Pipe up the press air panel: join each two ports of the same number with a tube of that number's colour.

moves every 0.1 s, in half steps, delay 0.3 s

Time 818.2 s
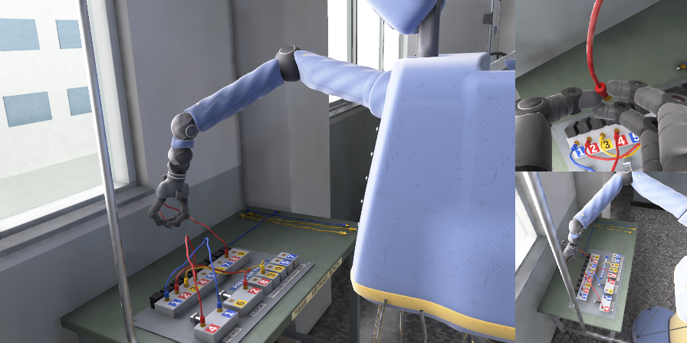C516 R416653610471595509583520553000t500489658i515515661m485500657e530522643

R544570474e502540508
R542548474t500508495i500489495m500498499e504530507
R531528480t500505497i500492496m500500501e504526507
R515514489t500504498i500492497m500501501e501514502
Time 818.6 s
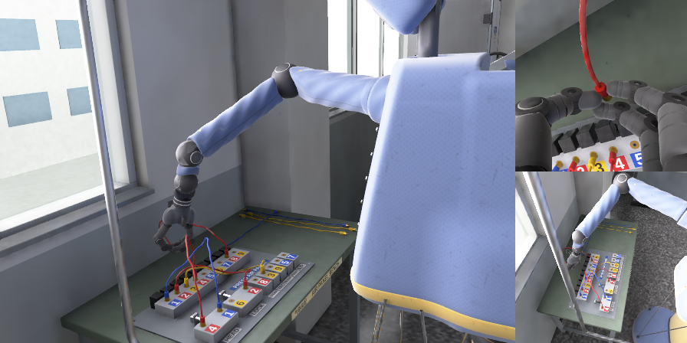C516 R421674606470595510582520553000t500489658i515515661m485500657e529534644

R505502494e497506499
Rt500504497
hold
hold
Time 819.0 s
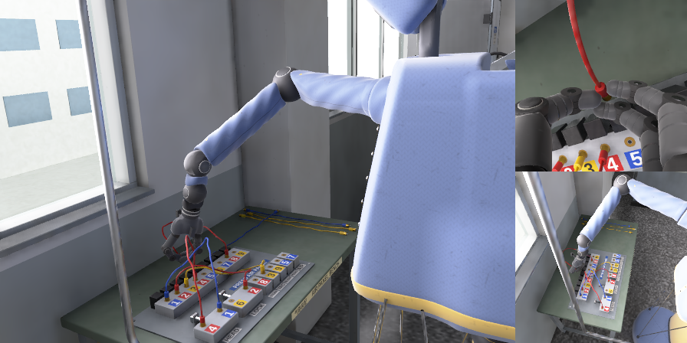C516 R425678604470595510582520553000t500489659i515515661m485501658e529536645

R515512489
R528526483
R524522484
R515508489
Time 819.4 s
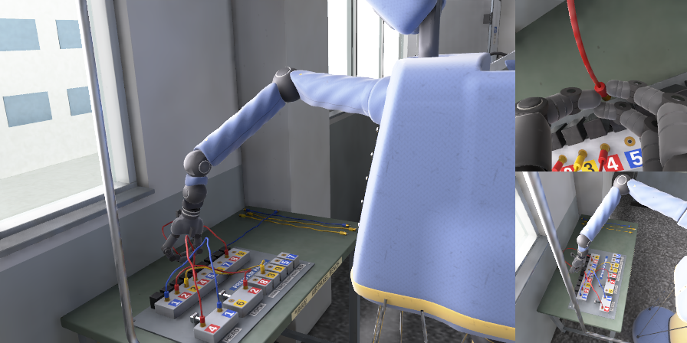C516 R427679603470595509582520553000t500489659i515515661m485501658e530537645

R510502493
R508498493
R506496494
R506496494
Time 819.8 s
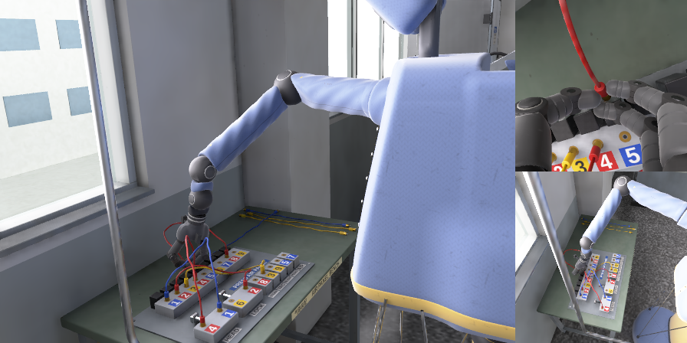C516 R430683601470595509582520553000t500489659i515515661m485501658e530539646

R508498493
R508498493t500506496m500499499
R510496493t500507496i500492496
R508492493t500508495i500491495m500498498
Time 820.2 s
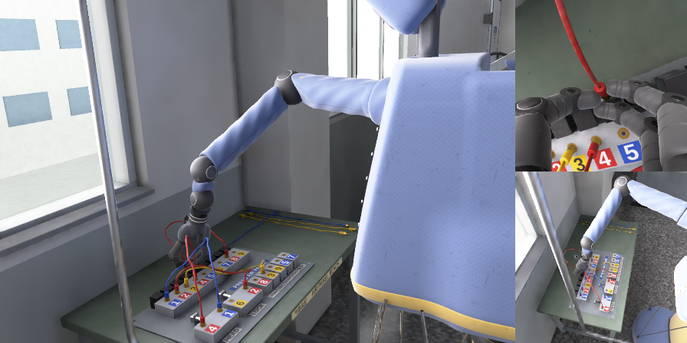C516 R432682601470595510582521553000t500488659i515515662m485501658e531539646

R508494493t500509494i500490494m500497498
R506494494t500509495i500490495m500498499
R505496496t500507495i500491495m500499499
R503496497t500506496i500491496m500501500
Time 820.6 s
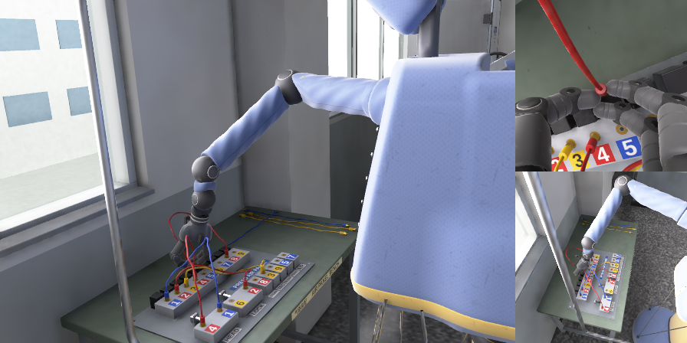C516 R433682600470595510582521553000t500488659i515515662m485500658e532539647

Rt500507495i500491495m500499499
Rt500508495i500490495
Rt500510494i500489494m500497498
R503496497i500488493m500497498
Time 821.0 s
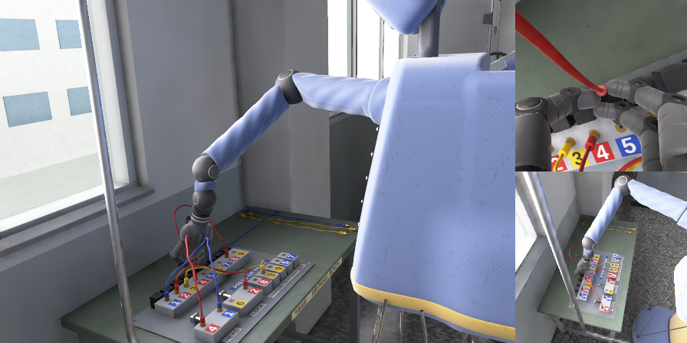C516 R433682600470595510582521553000t500488659i515516662m485501658e532538647

Rt500511493i500487493m500496498
hold
Rt500512492m500496498
Rt500518487i500481489m500491494
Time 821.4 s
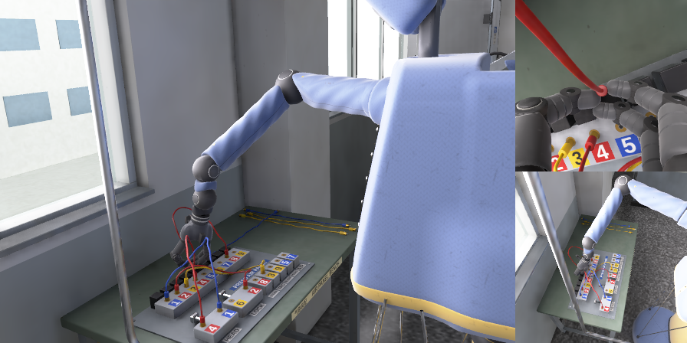C516 R433682600470595510582521553000t500488659i515516662m485500657e532538647

Rt500522483i500477486m500488491
hold
Rt500523483m500488491
Ri500476485
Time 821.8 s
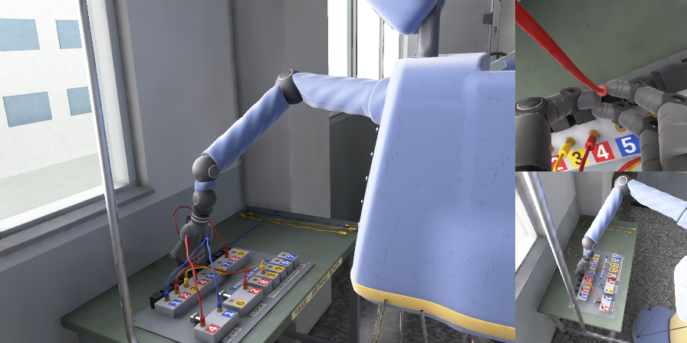C516 R433682600470595510582521553000t500488659i515516662m485498657e532538647

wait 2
R503494497
R503490497
R503484497
R505478496502500499500
R517472495507500496500
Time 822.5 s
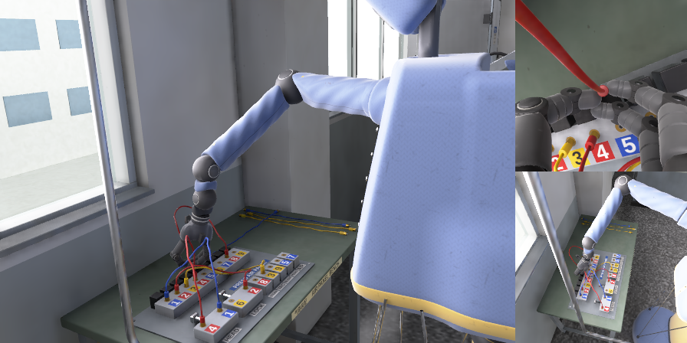C516 R433681600470595510582521553000t500489659i515516662m485498657e532538647

R526468496513500494500t500521485i500476486m500489492
R516478497509500495500t500518488i500478488m500492494
R505492496t500519486i500477487m500491493
hold
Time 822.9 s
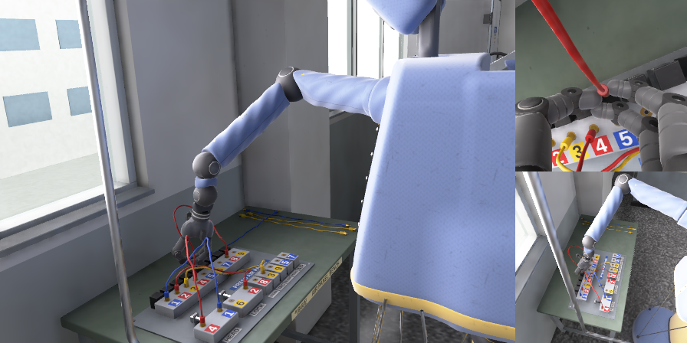C516 R436677599472595513582517554000t500489659i515516662m485498657e531533646

Rt500516489i500480489m500493495
Rt500513492i500483491m500496497
Rt500511493i500485492m500497498
hold
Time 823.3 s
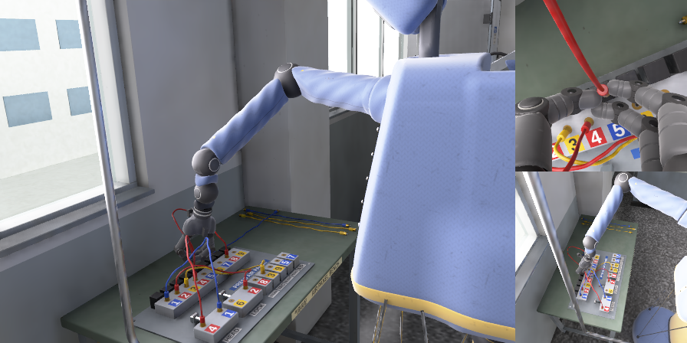C516 R438675599473595515583515554000t500489659i515516662m485498657e531533646

hold
hold
hold
hold
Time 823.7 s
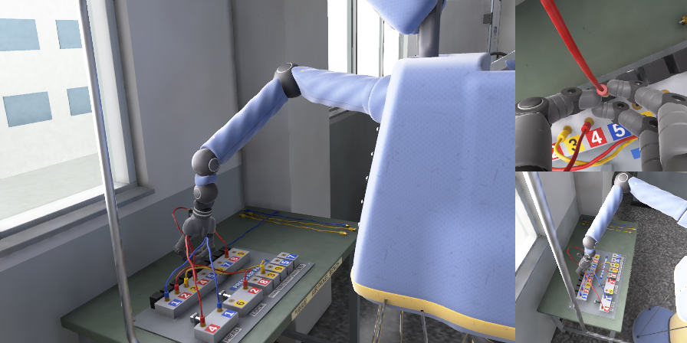C516 R438675599473595515583515554000t500489659i515516662m485499658e531533645

R494478502499500496500
R489454505498500492500e498472494
R488426508495502491500t500512492i500484491m500496497e502454493
R492404509495504491500t500511493i500485492e515446500
R500386513496504493500t500512492i500484491e524440503
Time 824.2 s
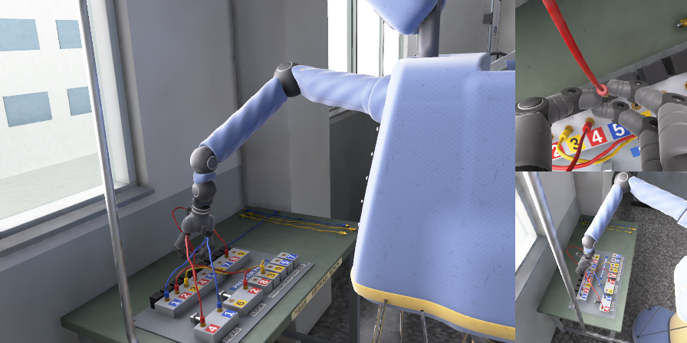C516 R436671601476596514583513554000t500489659i515516662m485499658e530529645

R509382516496506495500t500514491i500482490m500494496e530434503
R514378517498506494500t500516489i500480488m500492494
R519380515498508494500t500518487i500478487m500491493
R536388510498512494500t500520485i500477486m500489492
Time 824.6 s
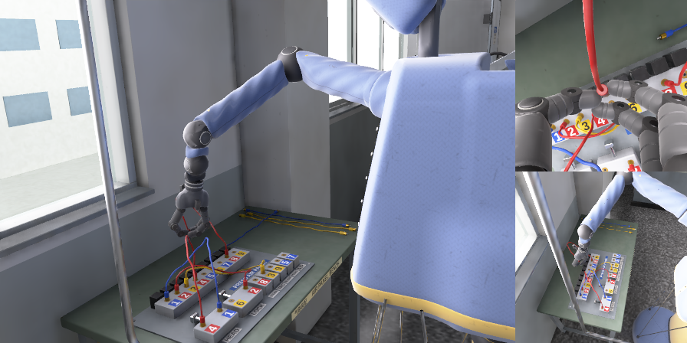C516 R436648604481597512586511551000t500489659i515516662m485499658e536515645

R558398505496514495500t500522483i500475484m500488490
R584420499497516497500m500488491e567458519
R603444493499520496500
R617466487501522496500
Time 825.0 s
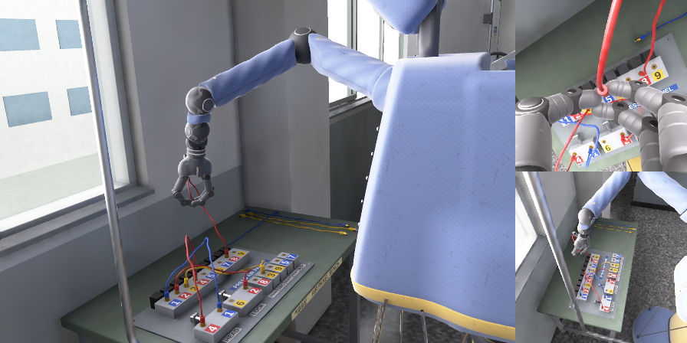C516 R445623607485598511590509543000t500489659i515516662m485498657e548502648

R621484484499522498500e574494529
R621494484499522498500e576496529
R624496482499522496500
R623502478501522497500
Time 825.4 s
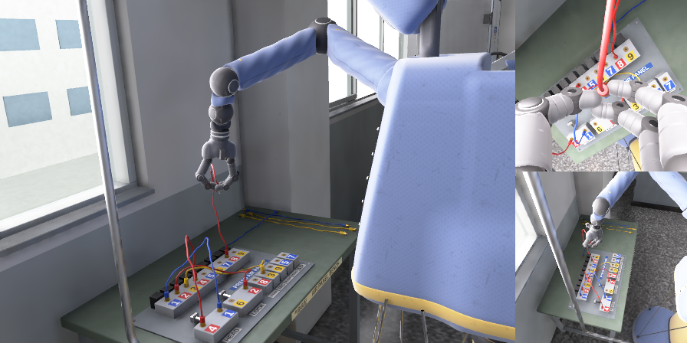C516 R469615605487598513595509529000t500489659i515516662m485498657e565496653

R618512476502522499500e556510518
R605536467504524499500e525514513
R587562463506526500500e483526505
R556588458509526501500e433536494
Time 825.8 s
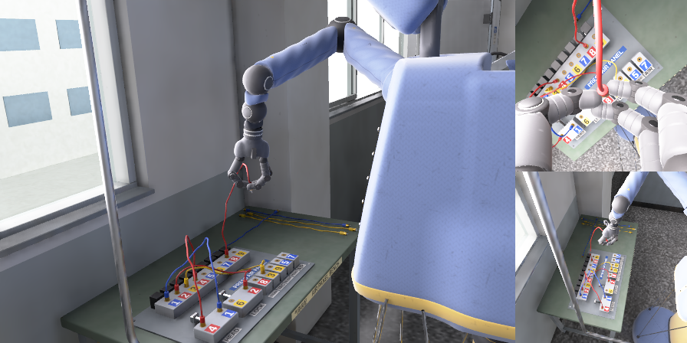C516 R496616602488598516599510512000t500489659i515516662m485498657e580497659

R524602457511522503500e388546478
R505608455514518504500e358556462
R494602454514514504500
R483588453516508503500
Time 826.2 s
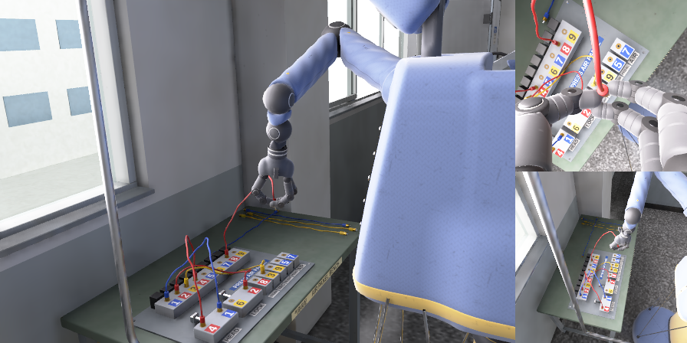C516 R509635594489596524599512494000t500489659i515516662m485498657e564503656

R474570451516502503500
R466558450515498502500e372548418
R457548449515492502500e382542409
R450544446515490502500
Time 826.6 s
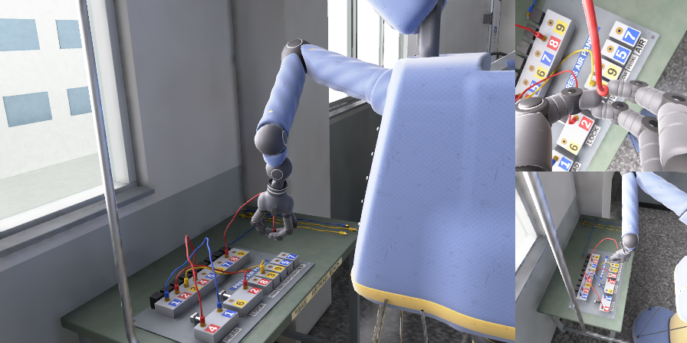C516 R505655584489593535598516489000t500489659i515516662m485498657e530516642

R450546448515490502500
R459548456513490502500t500520486i500476485m500490492e420542410
R480544475509494501500t500522484i500474483m500488491e445516431
R495530491e473500460
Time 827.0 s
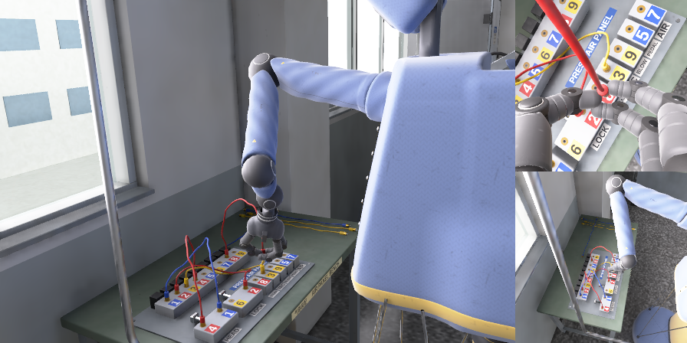C516 R494667573485588545598518497000t500489659i515516662m485498657e504526620

R501512497e492494488
Rt500521485i500475484
Rt500518487i500477486m500491493
Rt500515490i500480488m500494495
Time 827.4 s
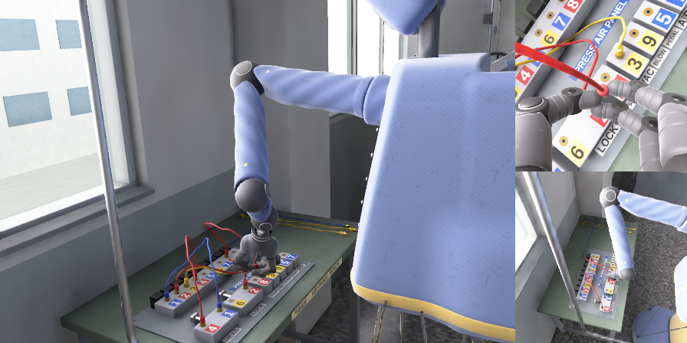C516 R491674570484586548598518501000t500490659i515516662m485498657e496528608

Rt500512493i500482490m500496497
Rt500510494i500484491m500497498
hold
hold
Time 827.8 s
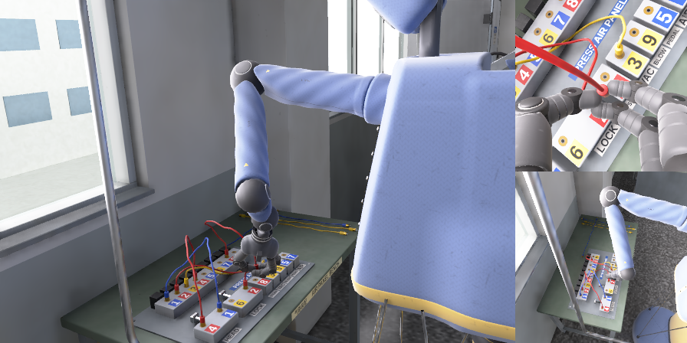C516 R491674570484586548598518501000t500489659i515516662m485498658e496528608

R499500503500494500500e506492505
R498506513500486500500e509488508
R498508520500480500500
R499510523500476500500t500512493i500483490m500496497
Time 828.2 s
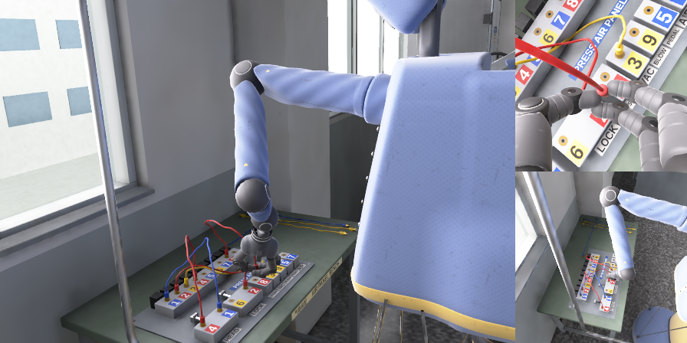C516 R491674570483586547598518503000t500489659i515516662m485499658e496527608

R499514525502474499500
R499514523502476499500t500515490i500483491m500494496
R498514513500486500500t500517488i500481489m500492494
R499516503501494502500t500519486i500479488m500491493
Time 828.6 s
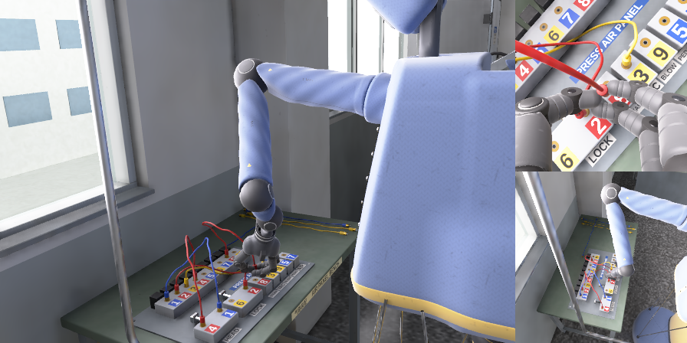C516 R490677576475586544596517520000t500489659i515516662m485499658e500527614

R499510498t500518487
R501504497500500500500t500515489i500482490m500494495
Rt500511492i500485492m500496497
Rt500511493m500497498
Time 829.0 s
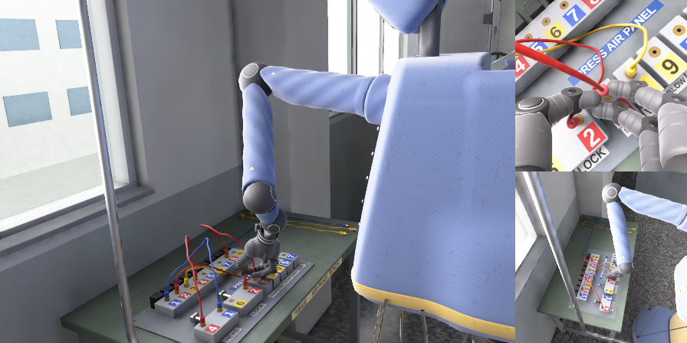C516 R489681578472586543595518527000t500489659i515516662m485498658e502530617

hold
R501498496
hold
R501500496
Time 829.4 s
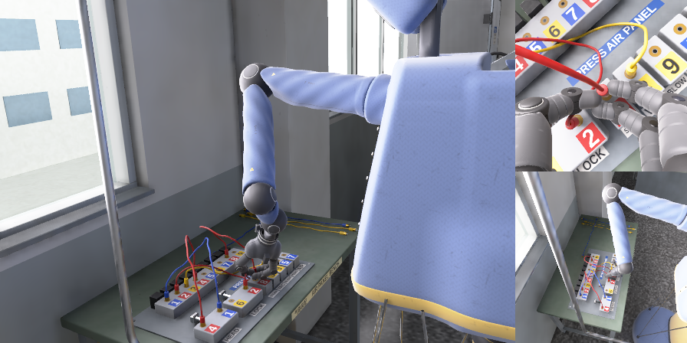C516 R489681578472586543595518526000t500489659i515516662m485499658e502530618

hold
R501502497
R501502497t500513491i500483491m500495496
R501502496t500515489i500481490m500493495
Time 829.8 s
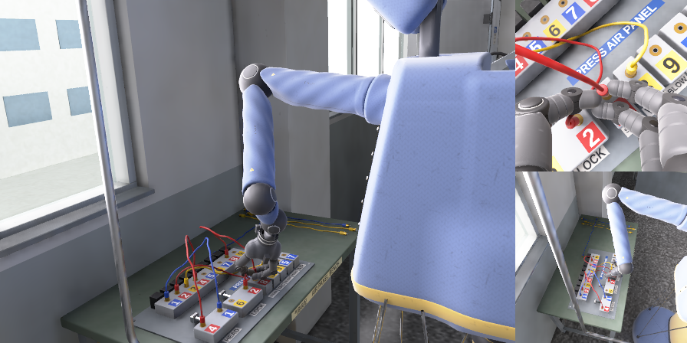C516 R489681578472586543595518526000t500489659i515516662m485499658e502531618

R499502496t500518488i500480489m500491494
R499504498t500519485i500478487m500490492
R504504499t500521484i500476486m500488491
R503504497t500522483i500475485
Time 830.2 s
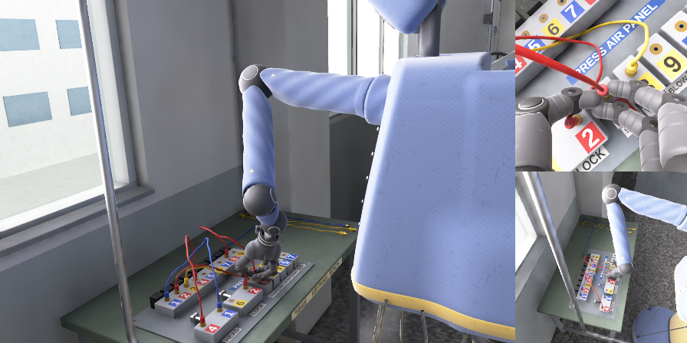C516 R489682578472586543595518526000t500489659i515516662m485499658e502532618

R501504496m500488491
R499506496
R501506497
hold
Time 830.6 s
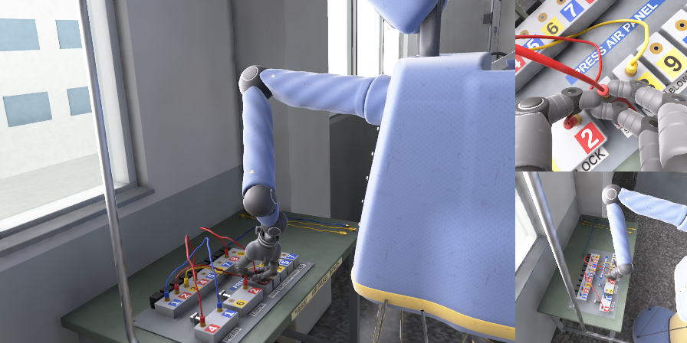C516 R489682578472586543595518526000t500490659i515516662m485498657e502532618

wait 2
R501502497i500476486
R499500498t500513489i500483490m500498496
Rt500499497i500495495m500512501
Rt500490500i500503498m500520503
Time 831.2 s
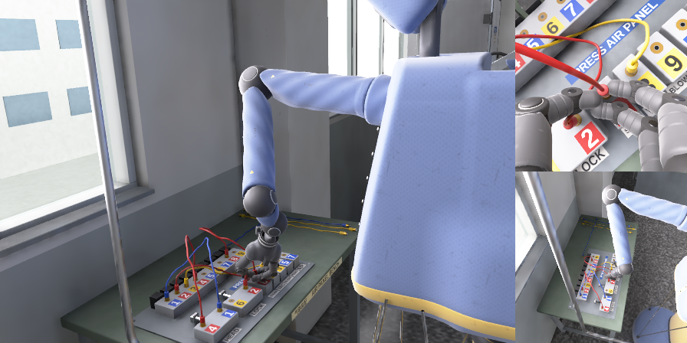C516 R489683578472586543595518526000t500490659i515516662m485498657e502532618

R501498496499500498500t500488501i500505499m500520504
R501494496497500497500t500489502m500513502
R501492497489498493500t500492501
R501488497484496490500e577494587
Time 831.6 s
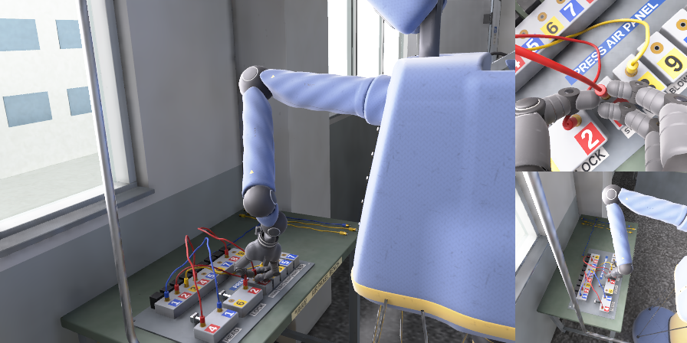C516 R489683578472586542595517526011t500482658i515518660m485514660e502532618

R499484498479494488500i500499500e596498600
R499482498477494486500e607508603
R499480498475492487500e615524600
R500482500475492487500t500503500e608532586
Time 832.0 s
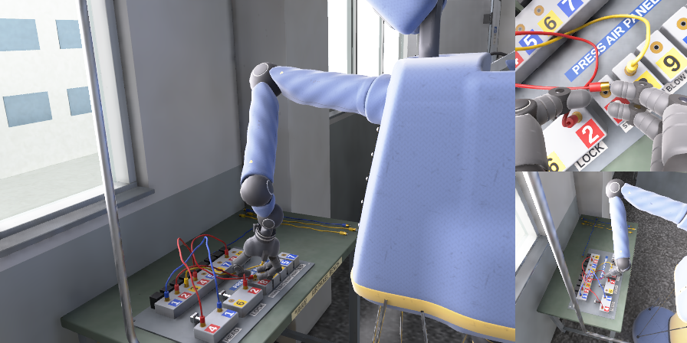C516 R490681578478592532595513527022t500475659i515521660m485520660e516531633

R498482501477494488500e592522566
R499486498482494489500t500503500
R499490498t500502500
hold
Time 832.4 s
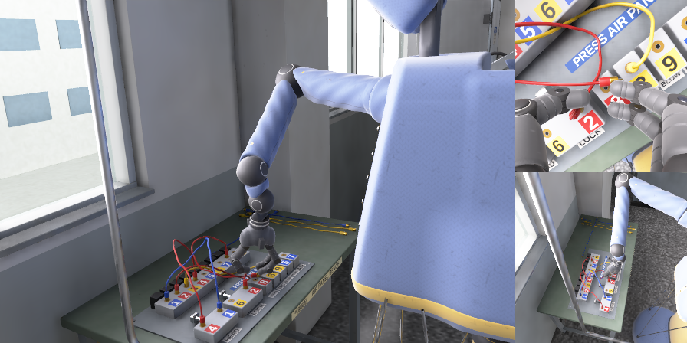C516 R490677578487598514595508530021t500477659i515520660m485520660e536535650

hold
R501488497491500490500i500501500m500501500
R502478499482498483500
R502480499481486481500t500499500
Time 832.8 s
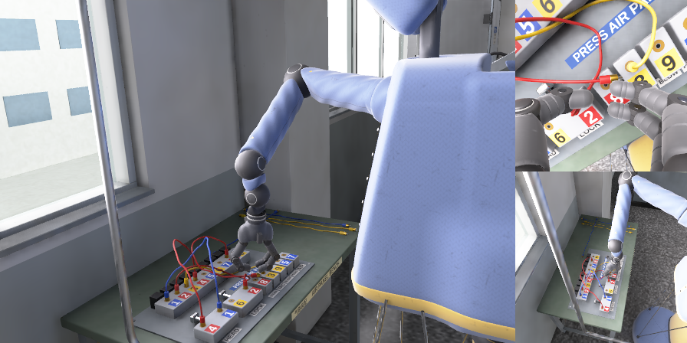C516 R489676578490599510595507531019t500478659i515520660m485520660e540534652

R502490499484474482500
R500496500486468483500
R500500500489464485500
R501502502491464484500e477494486
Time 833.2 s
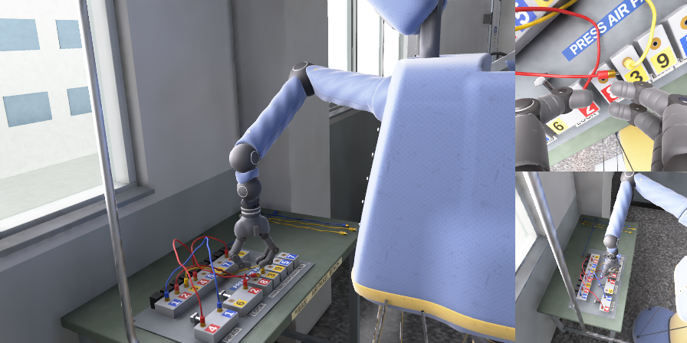C516 R490673578503600497591498541020t500478659i515520660m485521660e545533654

R501502502493464483500
R501502502493464483500
R503502501495464483500
R501500502497464482500
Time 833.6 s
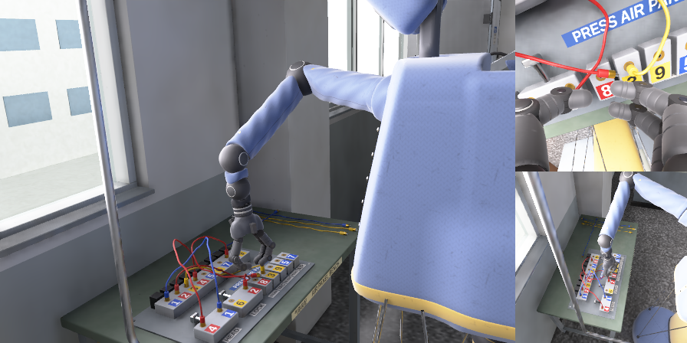C516 R491674578517598493576491565020t500478659i515520660m485521660e539531651

R501502502497464482500
R500502500499464484500
R500502500501464483500e435490447
R501502502503464482500
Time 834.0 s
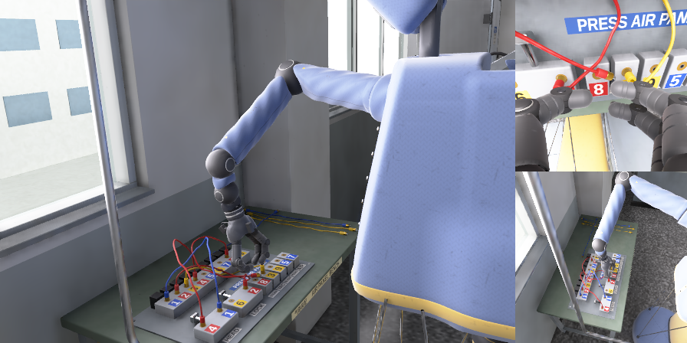C516 R491675580532595496553485584020t500478659i515520660m485521660e529530644

R501504502503464482500t500501500
R503504501505464482500
R503504501507462481500
R503504501507462483500
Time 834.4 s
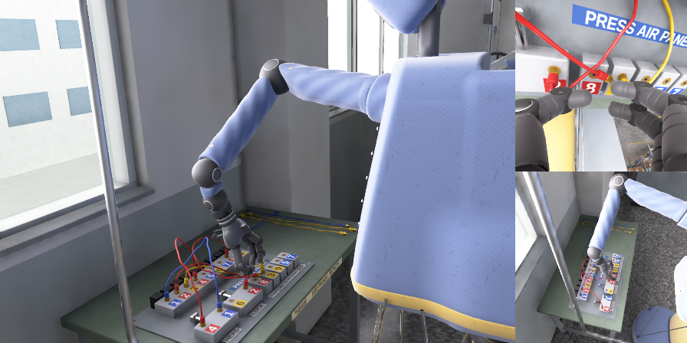C516 R491676580544589507526480594021t500477659i515520660m485521660e515528632

R503504501510462484500
R504504501510468486500
R502502499509474489500t500499500
hold
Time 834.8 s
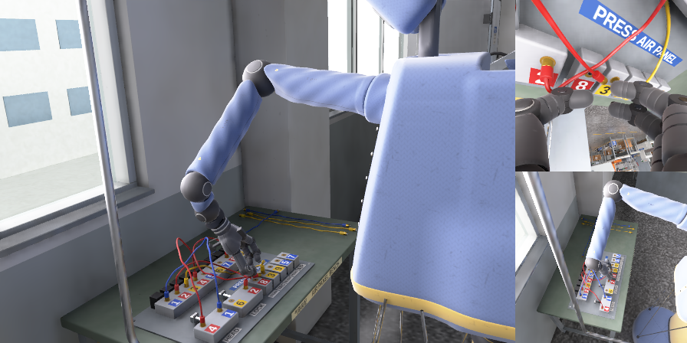C516 R491676582551583524496475597019t500479658i515520660m485521660e502528617

hold
R502498499502498499500
R501498497
hold
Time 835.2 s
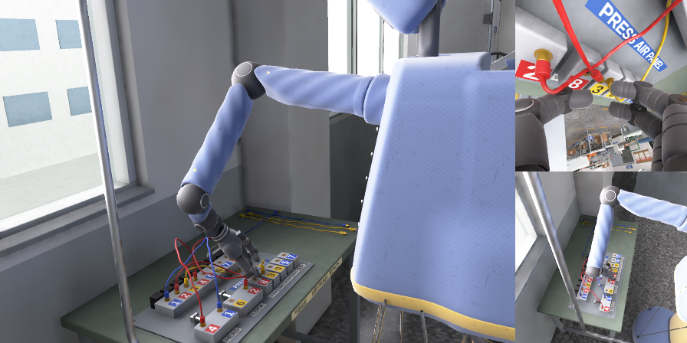C516 R491677582552579532484472595020t500478659i515520660m485521660e497529610

R501500497
R506516500
R511530501e496524499
R508530500e495522497
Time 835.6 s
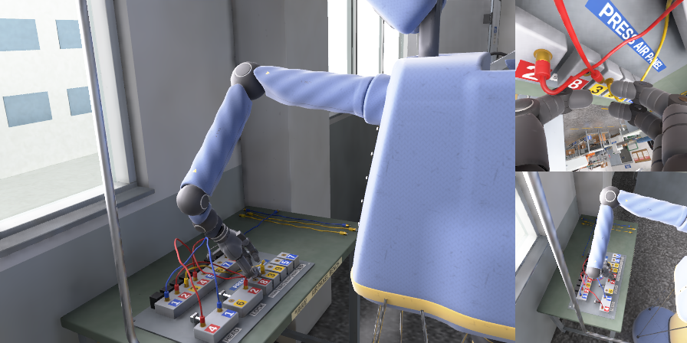C516 R491677582552579533483471594020t500478659i515520660m485521660e496529609

R504522499
hold
R501500497
hold
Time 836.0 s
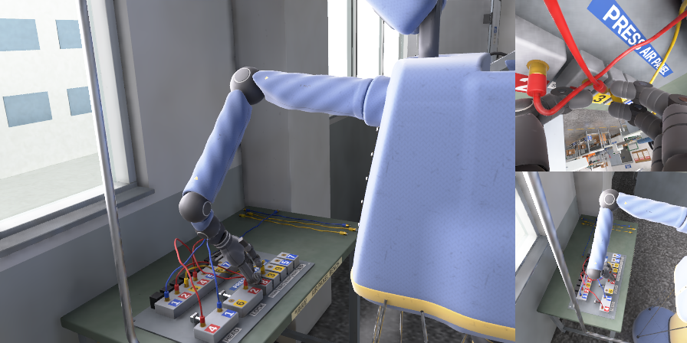C516 R493684583552579533483471594020t500478659i515520660m485521660e495533609

hold
R501502497
R501506497
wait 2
Rt500503501i500495499m500496500
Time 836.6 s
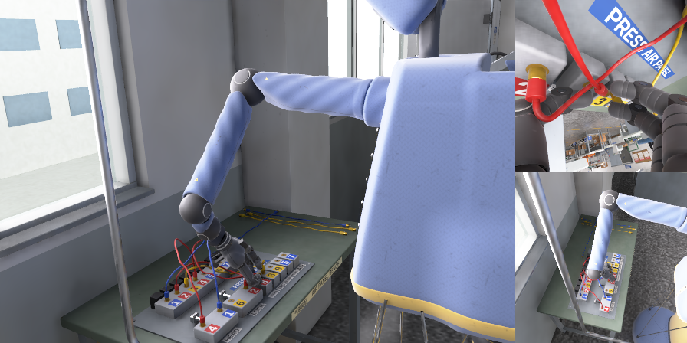C516 R493684583552579533483472594019t500479658i515520660m485520660e495534609

Rt500504501i500495500
Rt500504501i500495500m500496501
Rt500504500i500495500m500495500
Rt500504500i500495500m500495500
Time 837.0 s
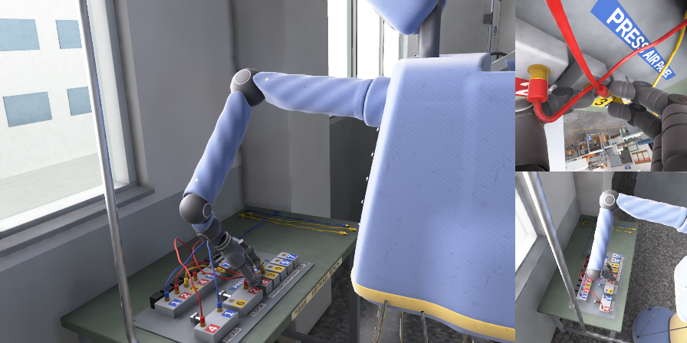C516 R493684582552579532483473595015t500480658i515517660m485518660e496534609

Rt500504500i500495500m500495500
Rt500504500i500495500m500495500
Rt500501500i500499500m500495500
Rt500499500m500495500
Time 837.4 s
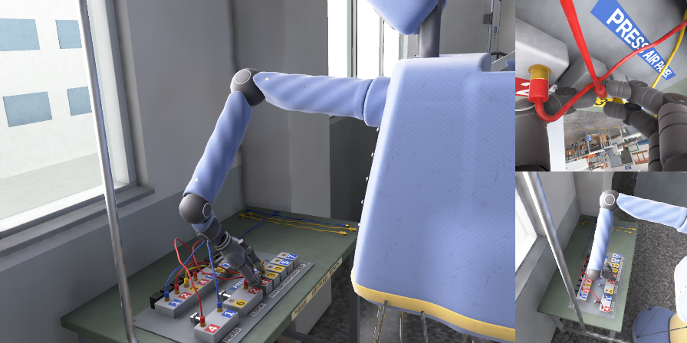C516 R492684583552579533483472595007t500483659i515514660m485513660e496534609

Rm500495500
Rm500495500
Rt500504498i500497499m500497498
Rt500513493i500490495m500492494
